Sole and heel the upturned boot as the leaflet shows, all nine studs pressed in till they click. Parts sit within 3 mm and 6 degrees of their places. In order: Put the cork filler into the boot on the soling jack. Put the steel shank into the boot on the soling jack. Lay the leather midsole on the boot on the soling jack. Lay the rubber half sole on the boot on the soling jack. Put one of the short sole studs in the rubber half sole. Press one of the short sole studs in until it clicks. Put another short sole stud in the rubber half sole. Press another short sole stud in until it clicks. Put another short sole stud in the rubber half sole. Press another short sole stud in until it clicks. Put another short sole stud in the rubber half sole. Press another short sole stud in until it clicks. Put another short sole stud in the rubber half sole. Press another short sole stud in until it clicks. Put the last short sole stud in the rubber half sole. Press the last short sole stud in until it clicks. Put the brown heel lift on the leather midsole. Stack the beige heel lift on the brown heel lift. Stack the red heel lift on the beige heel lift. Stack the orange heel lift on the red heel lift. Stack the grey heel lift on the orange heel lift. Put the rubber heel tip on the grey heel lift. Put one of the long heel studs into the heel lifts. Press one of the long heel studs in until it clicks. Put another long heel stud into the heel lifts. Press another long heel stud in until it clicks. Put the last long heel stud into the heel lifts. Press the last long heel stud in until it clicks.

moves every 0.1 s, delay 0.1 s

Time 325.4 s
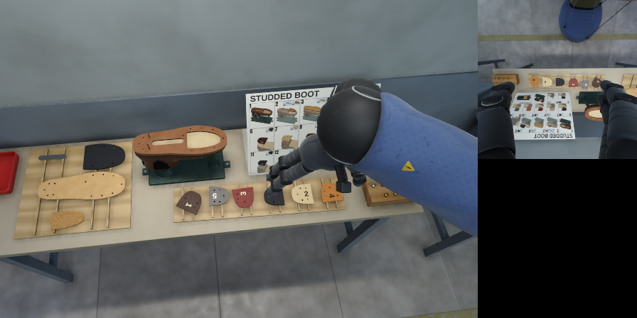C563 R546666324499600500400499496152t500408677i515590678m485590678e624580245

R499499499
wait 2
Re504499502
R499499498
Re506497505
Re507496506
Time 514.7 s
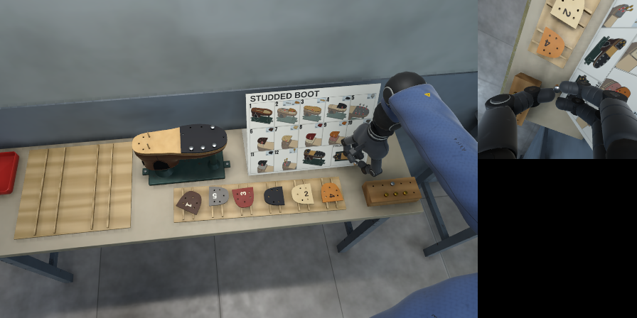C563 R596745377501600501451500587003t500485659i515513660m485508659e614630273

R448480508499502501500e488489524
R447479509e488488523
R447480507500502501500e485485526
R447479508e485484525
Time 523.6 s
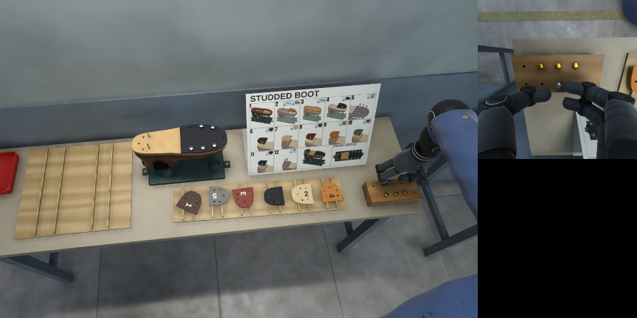C563 R634762370499600499400499496020t500479659i515521661m485520660e615632270

hold
hold
R499503500
R498508500
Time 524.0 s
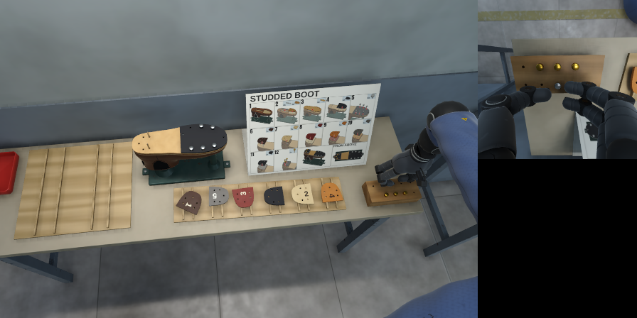C563 R634763370500600500400500496020t500479659i515521661m485520660e615632270

R498510499
R498509499
R499505499
hold
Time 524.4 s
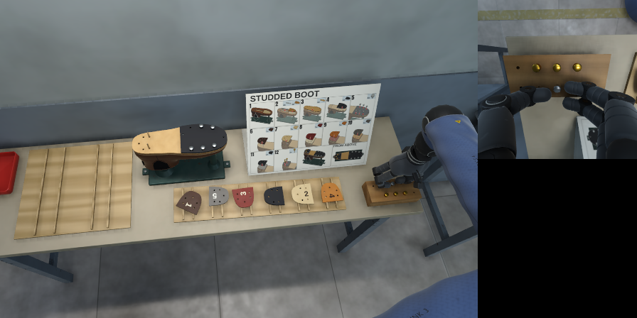C563 R633767370500600500400500496019t500479658i515520660m485520660e614633272

hold
Rt500502500i500496500m500496500
Rt500503500i500495500m500495500
hold
Rt500504500i500495500m500495500
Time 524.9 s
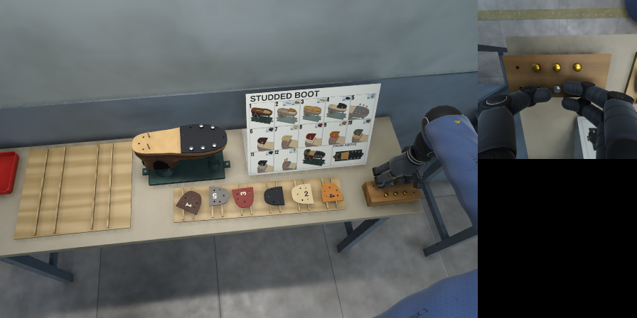C563 R633767370500600500400500496015t500480658i515518660m485518660e614633272

Ri500496500m500495500
Rt500503500i500496500
Rt500503500i500496500m500495500
Rt500504500i500501500m500495500
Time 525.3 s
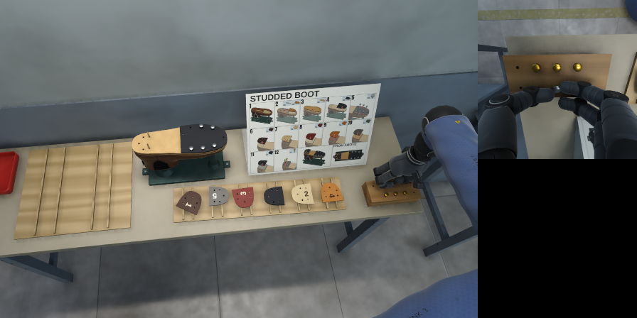C563 R633767370500600500400500496007t500484658i515513659m485512660e614633272

Rt500499500i500500501m500499500
Rt500501499i500499499
Rt500501499i500497499m500501499
R499496498m500500499
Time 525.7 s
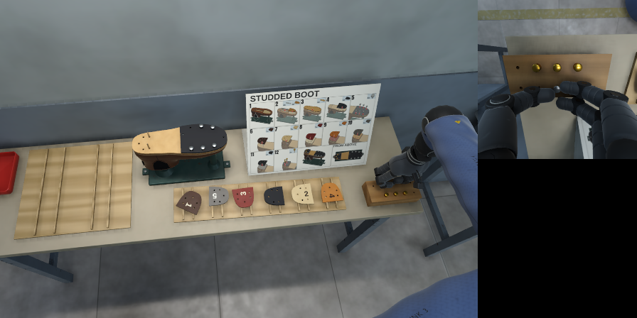C563 R633767370500600500400500496004t500484658i515513660m485509660e614633272

R499493498t500503499i500497499m500499499
R499489499
R499486499m500499500
R498486499i500496499
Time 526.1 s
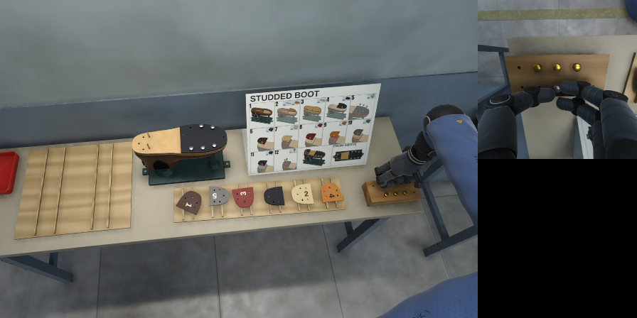C563 R633765370500600500400500496004t500485658i515513660m485509659e614633271

R498489499m500499500
hold
R500497499
hold
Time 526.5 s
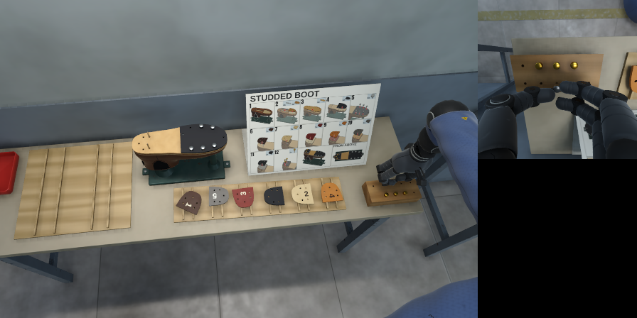C563 R633762370500600500400500496003t500485658i515513660m485508659e615632269

hold
R493496499
R486494500500499500500
R476490503500498500500
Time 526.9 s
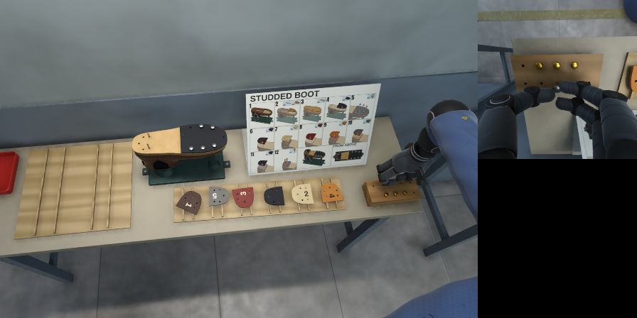C563 R632761370500600500400500496003t500485659i515513660m485508659e615632269

R466487504500497500500
R455484507500496500500
R449482508500495500500
R446481508500495500500e494494512
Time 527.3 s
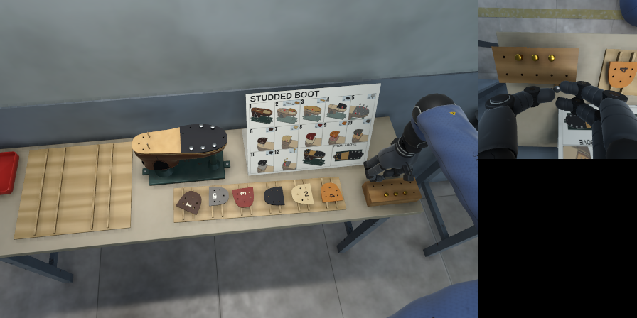C563 R619757372500600500400500491003t500485659i515513660m485508659e615631269

R445480508500495500500e494492514
R446481508500495501500e492493517
R446481508499495501500
R446481508499495501500
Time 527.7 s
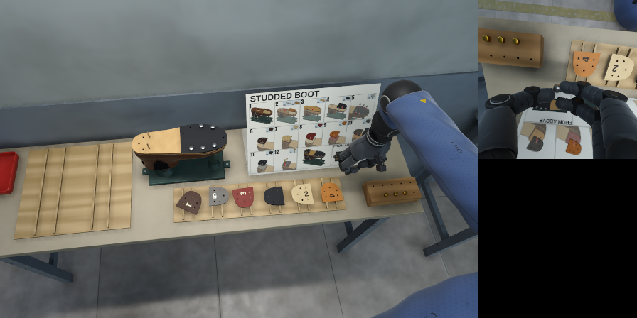C563 R597749376501600501401501484003t500485659i515513660m485508659e613628273

R446481508500495501500
R446481507500495501500e489492521
R446480507500495501500e486490525
R446480508500495500500
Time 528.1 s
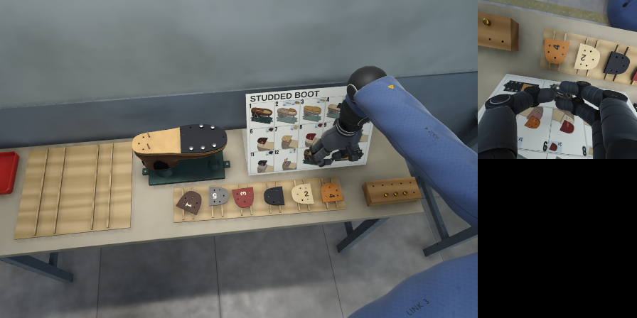C563 R574742379501600501403501477003t500485659i515513660m485508659e610625280

R446481508499495500500
R446481508499496501500
R446481508500495501500e482491527
R447481508500495501500e479482528
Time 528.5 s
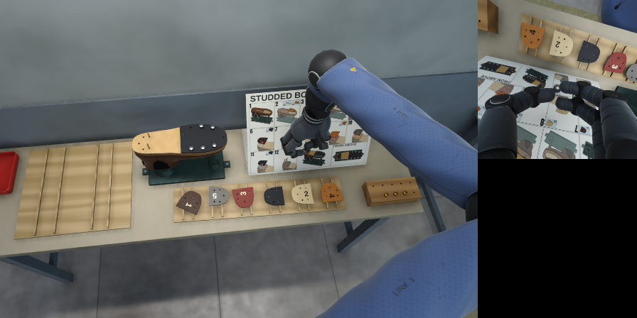C563 R552735382501600500405501470003t500485659i515513660m485508659e603621291

R446481508500495501500e475475530
R446481507500495500500
R446481507500495500500
R447481508500495501500e472487529
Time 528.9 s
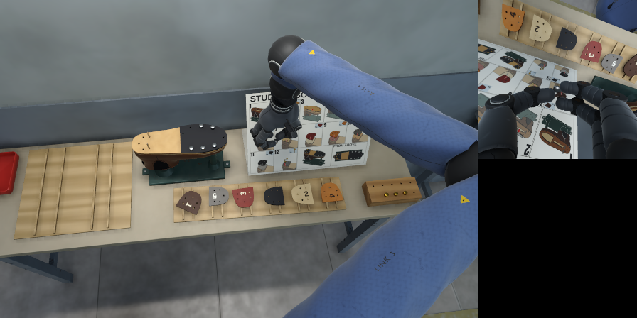C563 R529727386501600501407501463003t500485659i515513660m485508659e593612303

R445482508500495501500e467476530
R445482508500495501500e465475529
R445483507500495500500
R446485507500495500500
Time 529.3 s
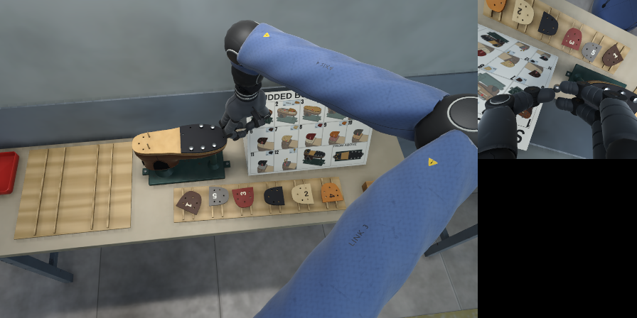C563 R507720390500600501410501457003t500485659i515513660m485508659e580603315

R445487508500495501500
R445491508500496501500e463494527
R446496507500496501500e460495527
R452503507500496500500
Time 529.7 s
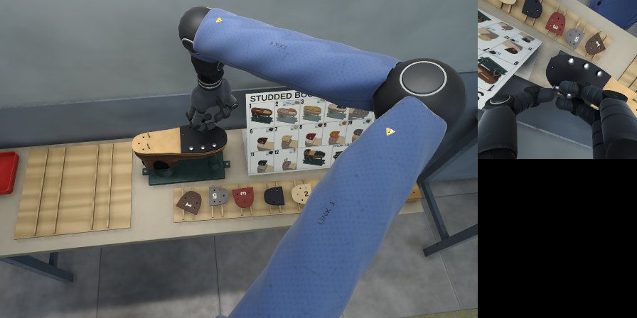C563 R484716393500600500413500451003t500485659i515513660m485508659e564599327

R462510505500496500500
R478513502
R492511500
R499506499
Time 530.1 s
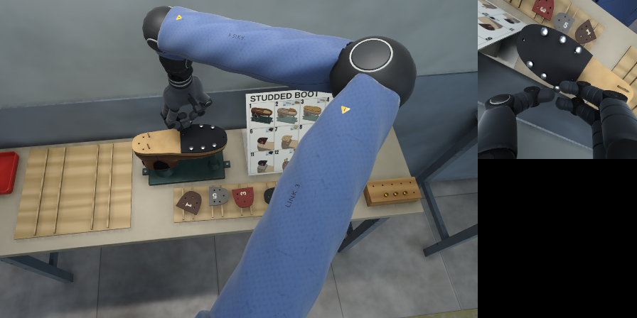C563 R468719395501600500416500446003t500485659i515513660m485508659e552600335

Rt500503499i500495498m500499500
hold
hold
R498502499
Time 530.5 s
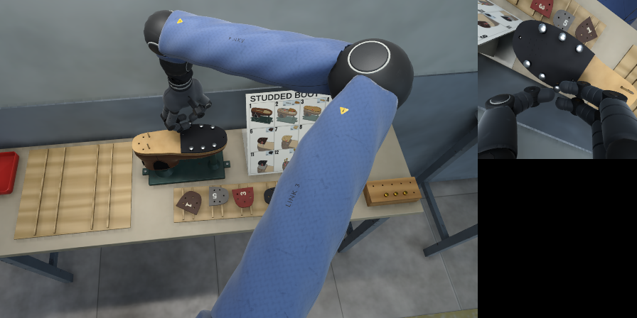C563 R467721395500600500416500446003t500485659i515512660m485507659e552601336

R498505499i500496498
R498507499t500502499m500501501
R499507499
R499507498
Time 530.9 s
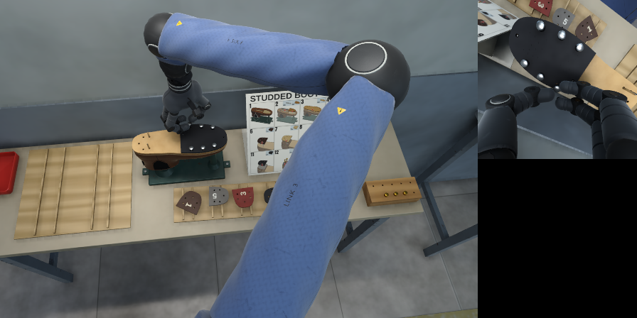C563 R467724396500600500416500446003t500485659i515512660m485507659e551603336

R499506498
hold
hold
hold
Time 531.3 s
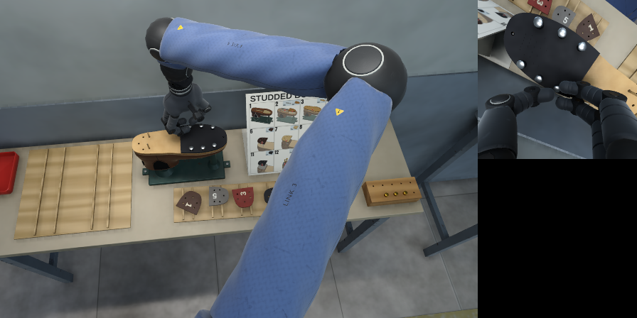C563 R467727396500600500416500446003t500485659i515512660m485508660e551604337

hold
hold
R499500498
hold
hold
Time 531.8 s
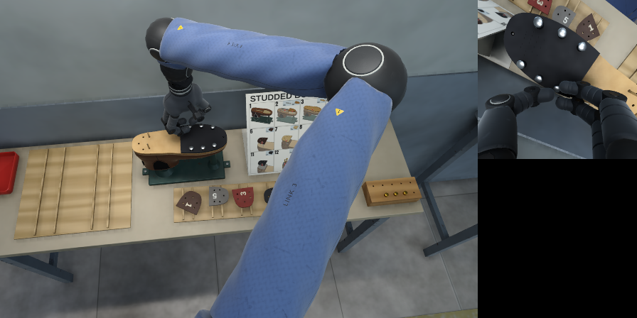C563 R467727396500600500416500446003t500484659i515512660m485508660e551604337

R500499498t500502499i500498499
R500498498t500501500i500499500
R499495498t500499500i500501500m500501500
R499492498t500497500i500502500m500503500
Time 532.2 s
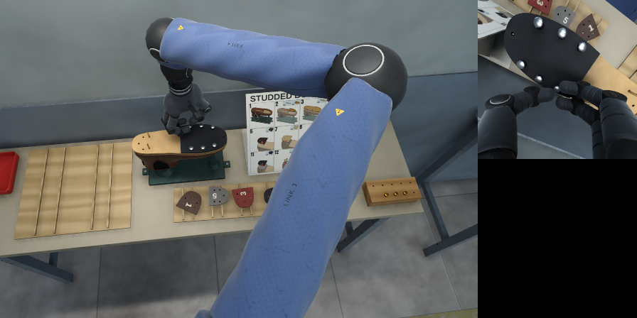C563 R467726395500600500416500446004t500484659i515512660m485508660e551604336

R501490500t500496500i500504500m500504500e500495499
R503491503t500496500i500505500m500508500
R505494507t500499500
R506498508m500506501
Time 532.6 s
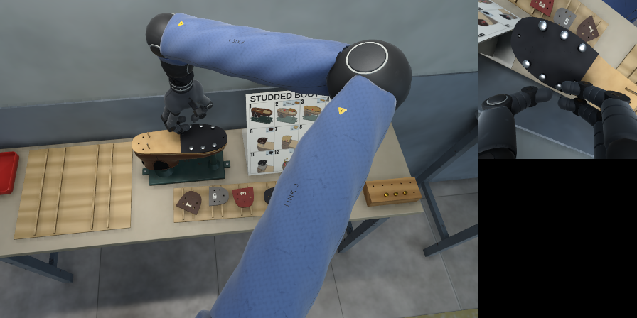C563 R468723396500600500416500446012t500480659i515516660m485513659e552602336

R505501506
R502503503t500500499
R500505501
R499507499
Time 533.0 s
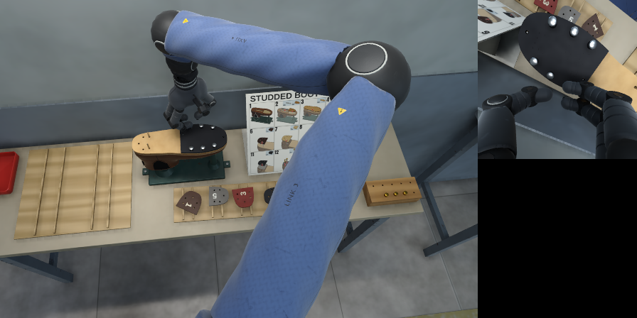C563 R470725399500600500416500446014t500481659i515517659m485517660e552603336

R499510499
R500512499
R501511500i500502504
Ri500503506
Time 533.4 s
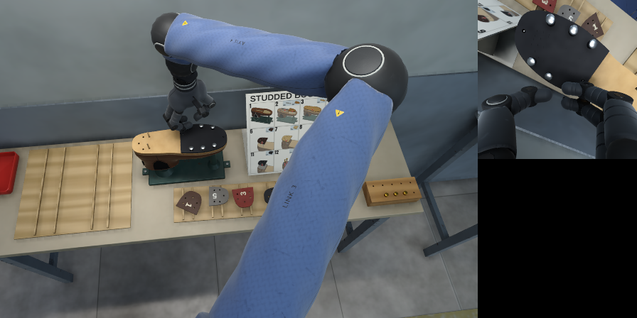C563 R469726399500600499416499446014t500481658i515516655m485517660e551604337

Ri500503507
Ri500503508
Ri500503509
R501504500i500504510
R501498500i500505511
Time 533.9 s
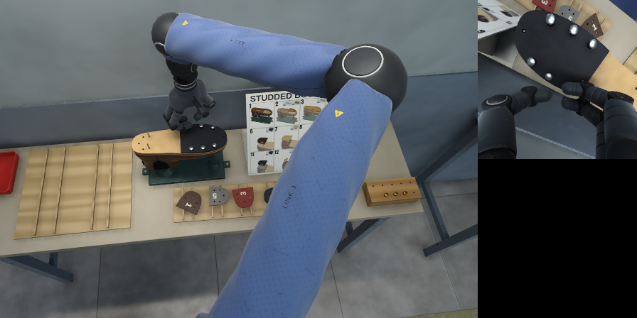C563 R469726399500600499416499446014t500481658i515516655m485517660e551605337

R501489500i500505510
R500481500i500505507e502489496
R498479498
R498481497i500498496
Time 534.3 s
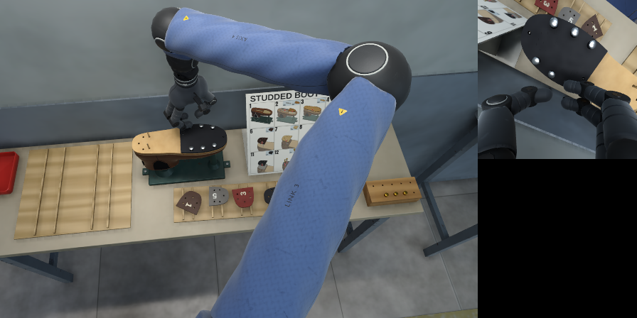C563 R470722400500600499416500446016t500481658i515520666m485517660e552602336

R498489497i500497494
hold
Ri500499497
hold
